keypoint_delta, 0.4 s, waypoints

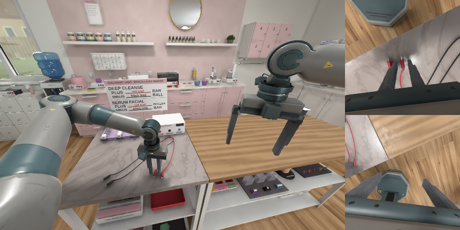R 264 268 295, 0 100 0, 93 0 -37, 128. L -90 530 388, 0 100 0, -99 0 13, 32. Base. Camera 546, 0 46 89, 100 0 0

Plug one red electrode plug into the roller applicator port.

R500500500500499500500499500 L500504500499501499499501500 B500500500
